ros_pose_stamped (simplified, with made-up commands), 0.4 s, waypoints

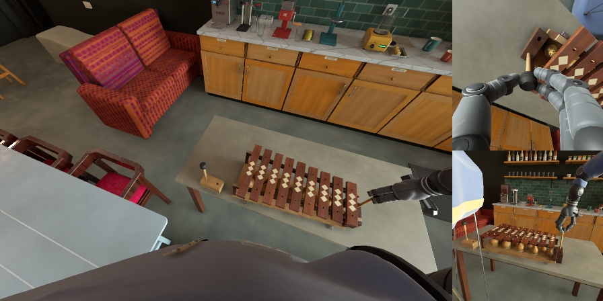R 412 -634 233, 18 3 -98, -20 98 -1, 24, tips 0 -24 176, 15 20 178, -15 23 178. Base. Camera 124 -7 926, 58 4 -82, 5 -100 -1
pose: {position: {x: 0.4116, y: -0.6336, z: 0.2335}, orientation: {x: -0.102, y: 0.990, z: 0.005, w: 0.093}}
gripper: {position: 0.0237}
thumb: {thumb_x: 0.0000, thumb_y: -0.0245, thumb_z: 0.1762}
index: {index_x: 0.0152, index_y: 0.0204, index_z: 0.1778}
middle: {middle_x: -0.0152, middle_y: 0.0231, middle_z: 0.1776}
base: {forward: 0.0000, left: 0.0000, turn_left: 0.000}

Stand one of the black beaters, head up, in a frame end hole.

pose: {position: {x: 0.4107, y: -0.6317, z: 0.2265}, orientation: {x: -0.102, y: 0.990, z: 0.001, w: 0.097}}
gripper: {position: 0.0088}
thumb: {thumb_x: 0.0000, thumb_y: -0.0158, thumb_z: 0.1734}
index: {index_x: 0.0152, index_y: 0.0141, index_z: 0.1758}
middle: {middle_x: -0.0152, middle_y: 0.0167, middle_z: 0.1755}
